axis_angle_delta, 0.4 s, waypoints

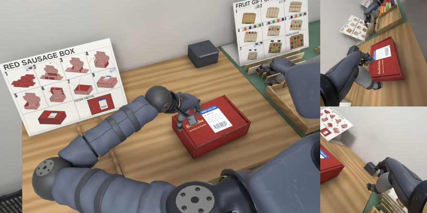R 532 -291 156, 51 25 -82, 74 36 57, 25, tips 15 19 125, 15 75 126, 6 43 74, -10 41 66, -21 40 59. L 443 64 158, 5 -8 -100, -44 89 -9, 73, tips 15 -3 125, 21 -91 126, 4 -91 125, -12 -91 122, -27 -92 108. Base. Camera -54 317 832, 65 -20 -74, -34 -94 -4

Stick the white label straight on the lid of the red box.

right position: 0.0 0.0 0.0; rotation: -0.71 -0.32 -0.63 0.1; gripper: 2.5; thumb: 0.0 0.0 0.0; middle: 0.0 0.0 0.0; ring: 0.0 0.0 0.0; little: 0.0 0.0 0.0
left position: 0.3 9.4 2.5; rotation: -0.38 -0.20 0.90 7.8; thumb: 0.0 0.0 0.0; index: 0.0 0.0 -0.1; middle: 0.0 0.0 0.0; ring: 0.0 0.0 0.0; little: 0.0 0.0 0.0
base: 0.0 0.0 0.0
